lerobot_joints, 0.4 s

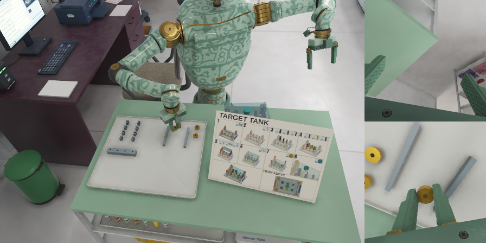R joints 67 69 -65 117 114 -110 -115, 421 -335 64, 0 1 -100, 28 -96 -1, 22. L joints 133 85 -107 127 119 -102 74, 428 378 231, 38 0 -92, 0 100 0, 110. Torso joints 306. Base. Camera 1312 -477 1056, -67 13 -73, 28 96 -8
{"right_j1.pos": 67.4, "right_j2.pos": 68.7, "right_j3.pos": -65.4, "right_j4.pos": 116.6, "right_j5.pos": 113.8, "right_j6.pos": -109.7, "right_j7.pos": -115.1, "right_grip.pos": 20, "left_j1.pos": 132.6, "left_j2.pos": 84.9, "left_j3.pos": -107.2, "left_j4.pos": 127.2, "left_j5.pos": 119.3, "left_j6.pos": -102.2, "left_j7.pos": 74.3, "left_grip.pos": 100, "t1.pos": 306.3, "forward.pos": 0.0, "left.pos": 0.0, "turn_left.pos": 0.0}

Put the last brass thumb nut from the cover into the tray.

{"right_j1.pos": 62.9, "right_j2.pos": 67.8, "right_j3.pos": -65.9, "right_j4.pos": 115.5, "right_j5.pos": 107.1, "right_j6.pos": -104.2, "right_j7.pos": -115.7, "right_grip.pos": 0, "left_j1.pos": 132.6, "left_j2.pos": 84.9, "left_j3.pos": -107.2, "left_j4.pos": 127.3, "left_j5.pos": 119.3, "left_j6.pos": -102.2, "left_j7.pos": 74.4, "left_grip.pos": 100, "t1.pos": 306.4, "forward.pos": -0.1, "left.pos": 0.0, "turn_left.pos": 0.0}
